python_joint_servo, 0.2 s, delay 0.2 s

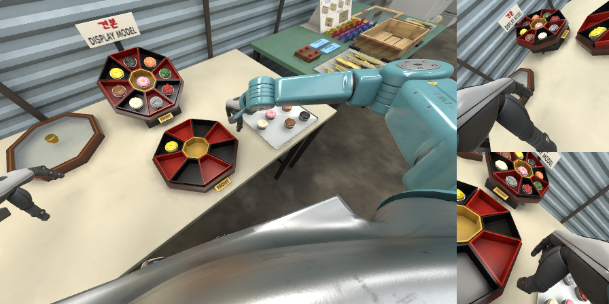R joints 82 47 -95 110 41 -61 69, 520 -179 75, 0 1 -100, 99 15 0, 35, tips 15 13 125, 16 81 126, 6 44 74. L joints 109 93 -121 127 52 -46 46, 407 391 102, 0 0 -100, -100 5 0, 96, tips 15 12 123, 21 -105 124, 4 -105 125. Torso joints 336. Base. Head -19 57. Camera 125 -22 528, 51 -17 -84, -32 -95 0
right.servo_j([1.437, 0.828, -1.662, 1.923, 0.714, -1.064, 1.199])
right.gripper.move(0.035)
right.move_thumb(0.015, 0.013, 0.125)
right.move_index(0.016, 0.081, 0.126)
right.move_middle(0.006, 0.044, 0.074)
left.servo_j([1.900, 1.628, -2.121, 2.212, 0.902, -0.806, 0.798])
left.gripper.move(0.096)
left.move_thumb(0.015, 0.012, 0.123)
left.move_index(0.021, -0.105, 0.124)
left.move_middle(0.004, -0.105, 0.125)
torso.move(0.336)
base.move(0.000, 0.000, 0.000)
head.move(-0.326, 1.001)

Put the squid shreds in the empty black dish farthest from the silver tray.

right.servo_j([1.384, 1.030, -1.623, 1.923, 0.692, -1.061, 1.261])
left.servo_j([1.900, 1.628, -2.121, 2.212, 0.901, -0.806, 0.799])
left.move_middle(0.004, -0.106, 0.125)
head.move(-0.323, 1.000)
